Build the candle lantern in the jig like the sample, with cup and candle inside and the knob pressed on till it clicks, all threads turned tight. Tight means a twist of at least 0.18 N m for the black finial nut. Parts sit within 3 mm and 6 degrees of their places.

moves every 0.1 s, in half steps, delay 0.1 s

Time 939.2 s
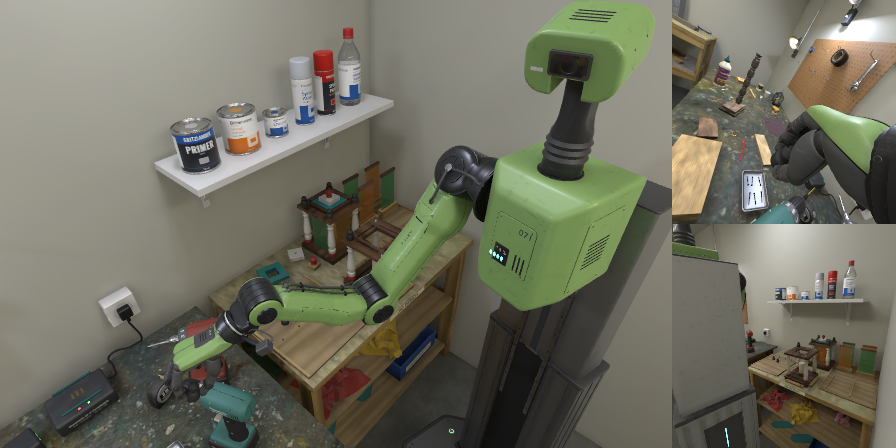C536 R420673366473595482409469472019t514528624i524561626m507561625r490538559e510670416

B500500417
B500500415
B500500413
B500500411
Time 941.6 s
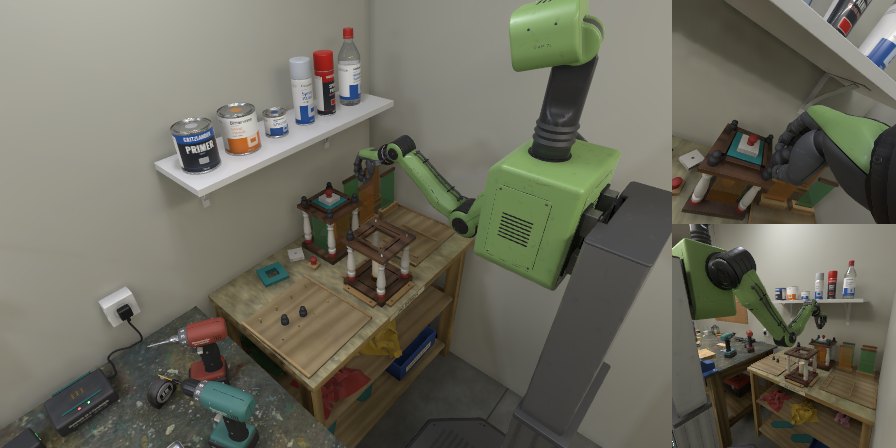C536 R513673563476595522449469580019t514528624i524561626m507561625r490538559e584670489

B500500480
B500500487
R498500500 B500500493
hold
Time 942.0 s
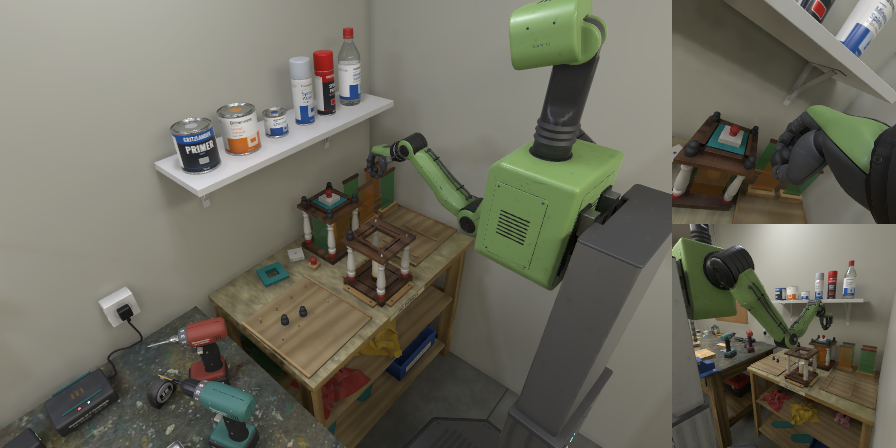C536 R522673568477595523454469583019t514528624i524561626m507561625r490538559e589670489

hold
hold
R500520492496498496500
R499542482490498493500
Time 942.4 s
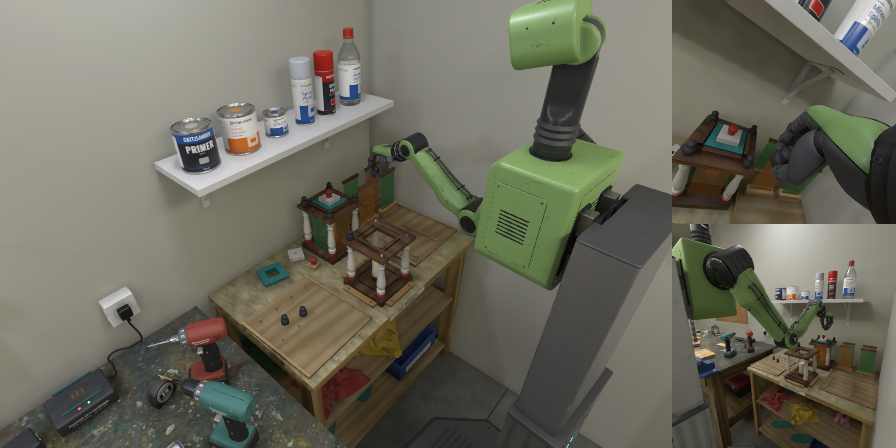C536 R523673568477595523454469583019t514528624i524562626m507561625r490538559e590670489

R498570468483496487500
R496588456479492483500
R493598446477490481500
R493592446479490483500
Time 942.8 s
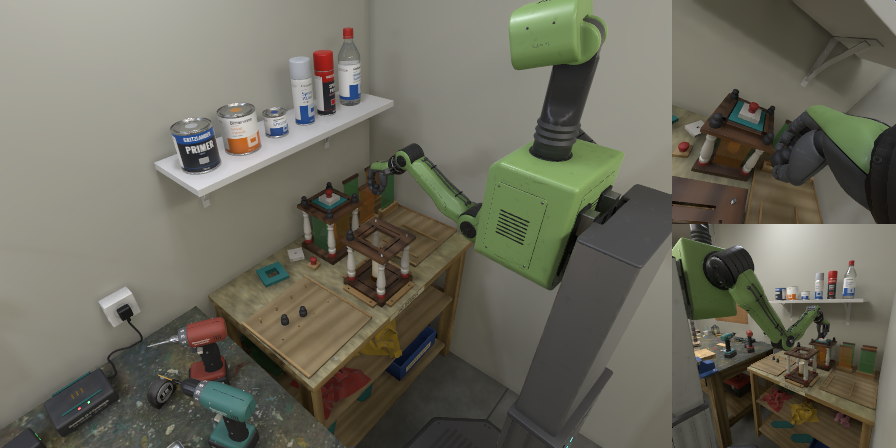C536 R522689560486599510448485584019t514528624i524561626m507561625r490538559e589672486

R496574452483492487500
R496552464488494493500
R497526480494496496500
hold
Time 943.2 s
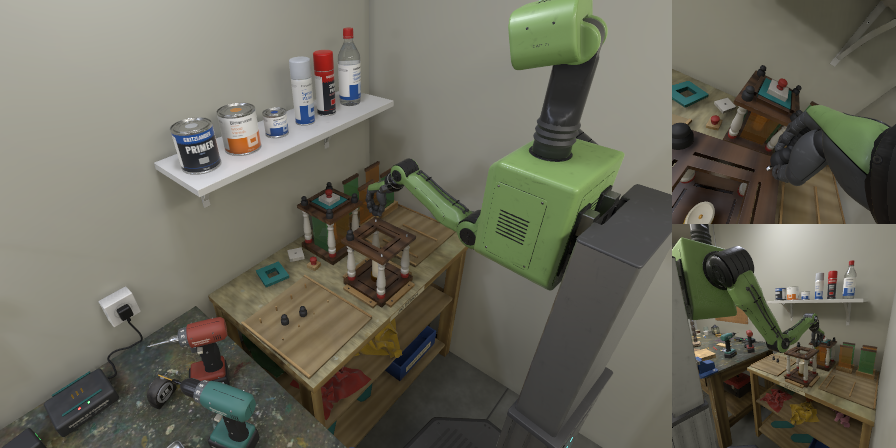C536 R522703551494600498443498582019t514528624i524562626m507561625r490538559e587674480

hold
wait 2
R500508500498502502500
R500516500498504502500
R502516500498504502500
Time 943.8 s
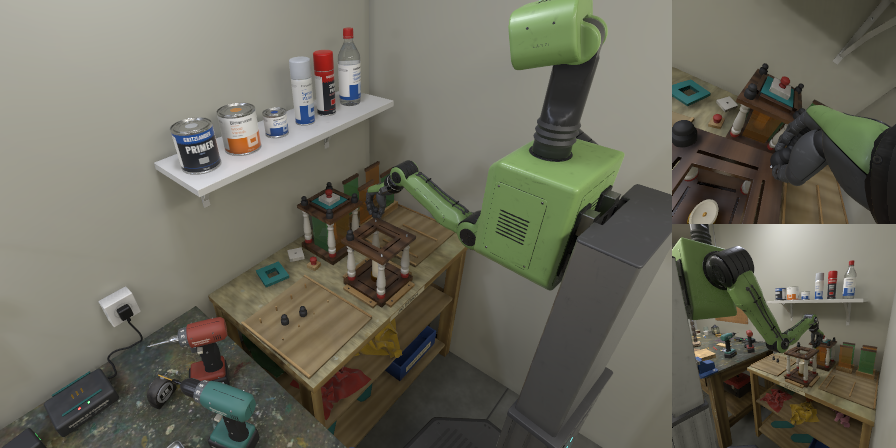C536 R522705550494600497444499583019t514528624i524562626m507561625r490538559e587675480

R502508502
R500504502
R500504500
R500504500
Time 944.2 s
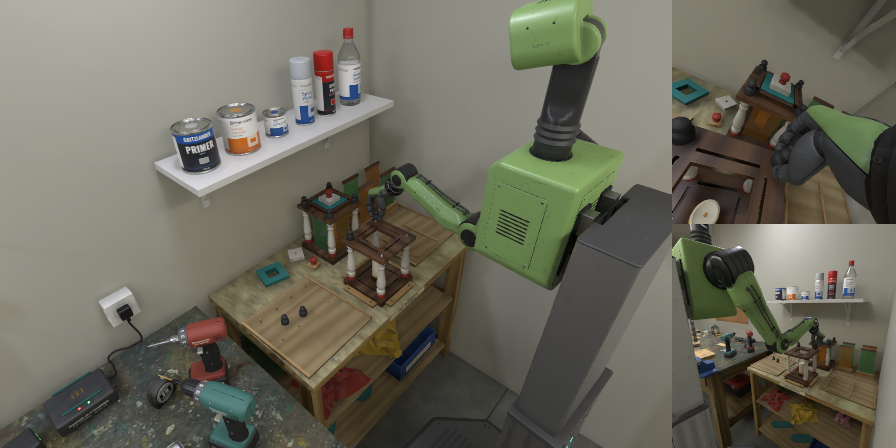C536 R522707550493600497445499583019t514528624i524562626m507561625r490538559e588675480

R500506500
R500506500
R500506500
R500504500
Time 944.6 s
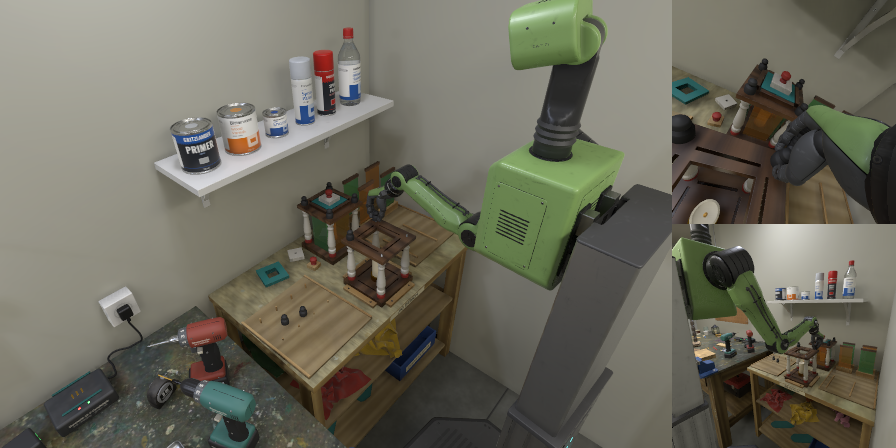C536 R522708550493600497445499583019t514528624i524562626m507561625r490538559e588675479

hold
R500500500
hold
Rt501509498i499494498m500498499
Rt500503500i500498500m500499500
Rt500499500i500501500m500501500
Rt500498500i500502500m500502500
Rt500497500i500503500m500504500
Rt500496500i500504500m500505500
Rt500491499i499512499m500511500r500501503
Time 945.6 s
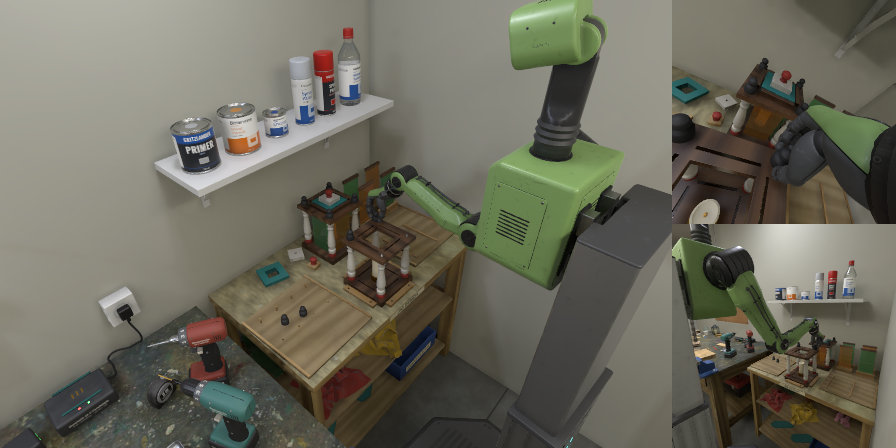C536 R522708550493600497445499583025t514525625i525564626m507564625r490538559e588675479

Rt501494499r500501504
Rt501497500r500502506
Ri500502500
R498500500502496498500r500501503
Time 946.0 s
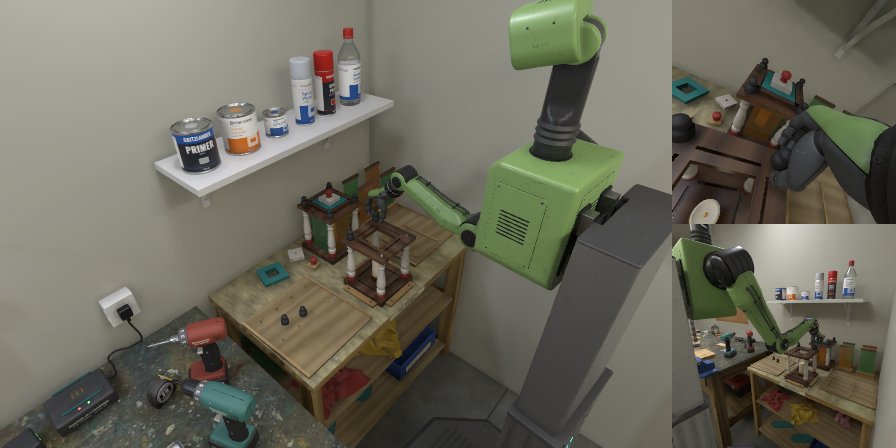C536 R522708550493600497445499583041t515518624i524575625m507574625r490539564e588675479

R496494498503482488500
R494488498507464476500
R492484498510448465500
R490486497512436461500
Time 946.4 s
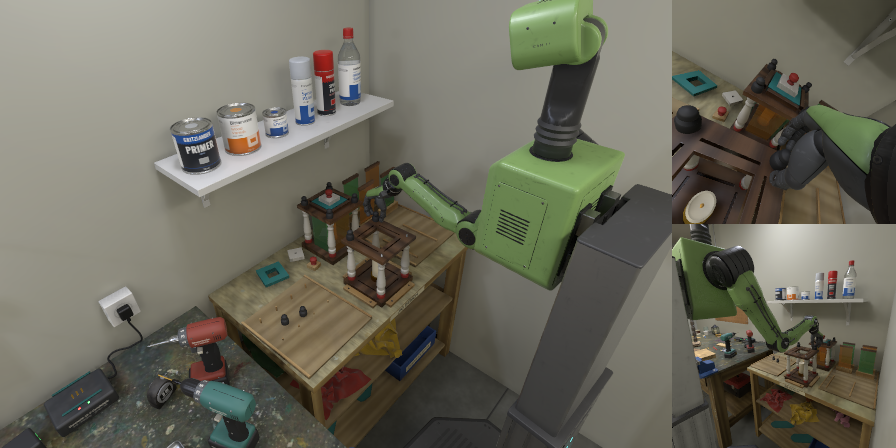C536 R522707550506600501431503572041t515519625i524575625m507574625r490540566e584672482

R490486495512430459500
R492488494510428461500
R494488492510428463500
R496490492508426466500
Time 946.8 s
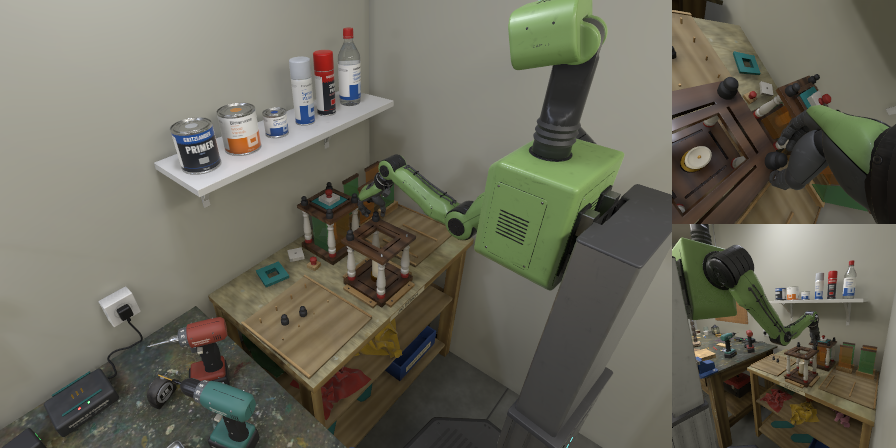C536 R521704550527595515409520537041t515519625i524575625m507574625r490540566e579668485

R498492490508424468500
R500494490506424470500
R502498490505424472500
R504498492505424474500
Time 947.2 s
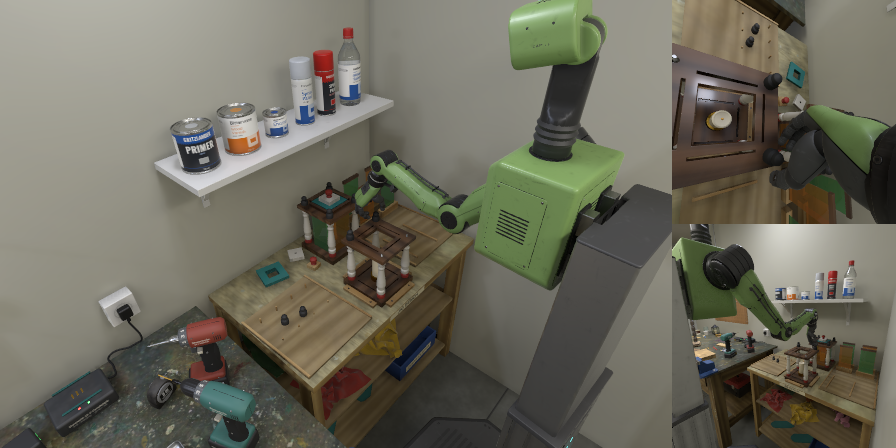C536 R521702549534586538410541488041t515519625i524575625m507574625r490540566e574664486

R506500492505422476500
R508502494503420476500
R508504496501420478500
R508504498501422480500
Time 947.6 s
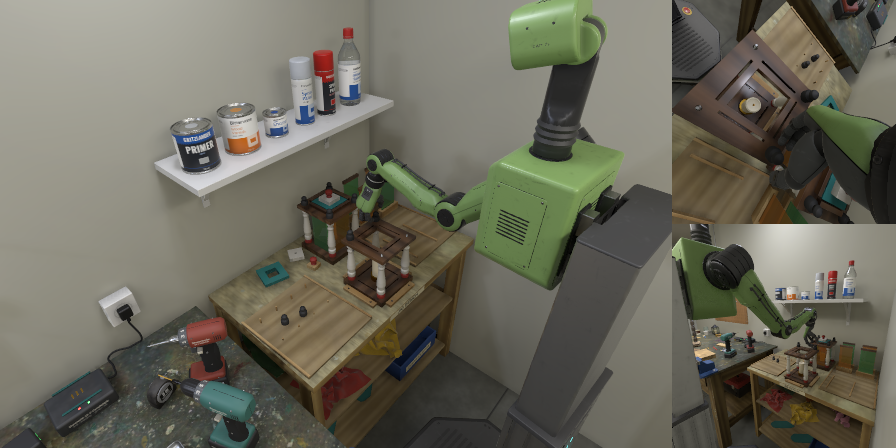C536 R521702548522579557439557445041t515519625i524575625m507574625r490540566e571662486

R510504500499422482500
R510506502497420482500
R510508503495420484500
R508510506495422486500
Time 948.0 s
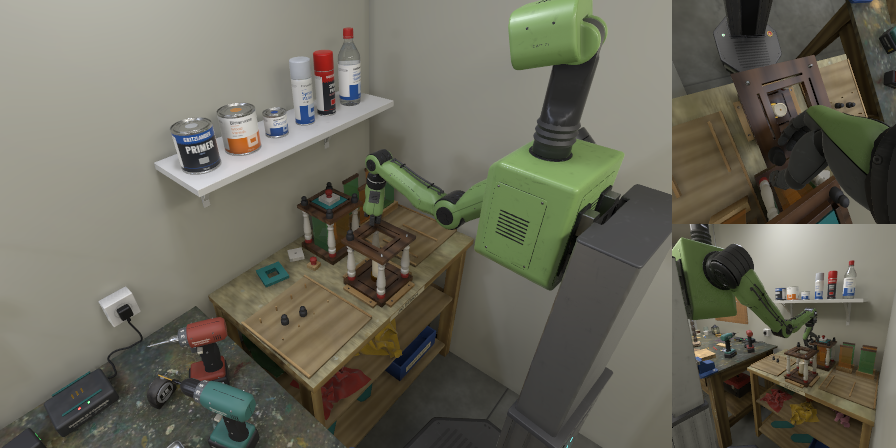C536 R522703548494579562493561421041t515519625i524575625m507574625r490540566e571661488

R506510506493430488500
R504508504494442490500
R502504502496466494500
hold
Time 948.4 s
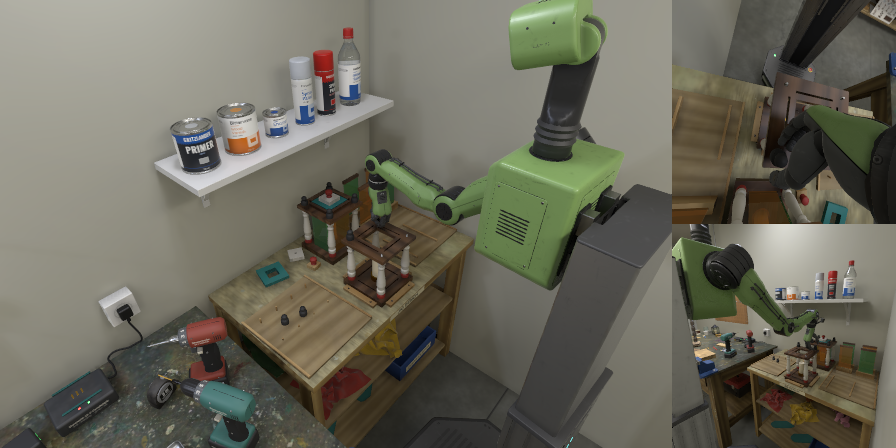C536 R523705549474582550534557425041t515519625i524575625m507574625r490540566e571659490

hold
hold
Rt500506500i500495500m500496501
hold
Ri500495500m500496500
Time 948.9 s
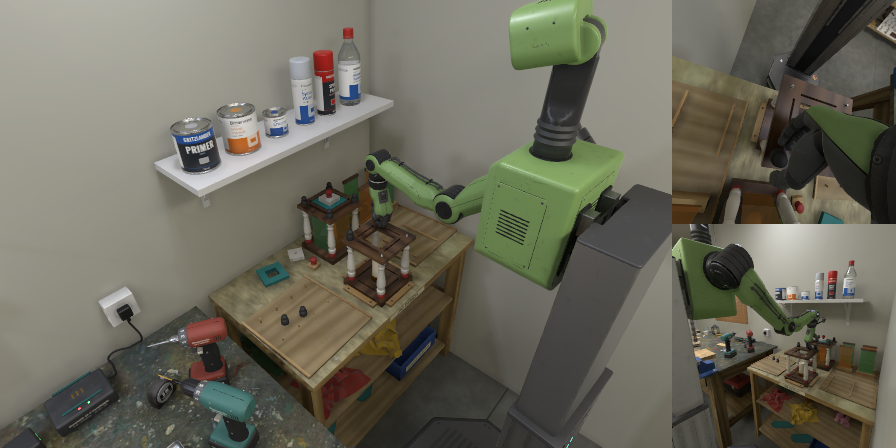C536 R523705549473583550536556426036t515521625i524573626m507573625r490540566e571659490

Rt500505500i500495500m500494500
R500500500t500504500i500495500m500494500
Rt500504500i500495500
Rt500499500i500494500m500499500
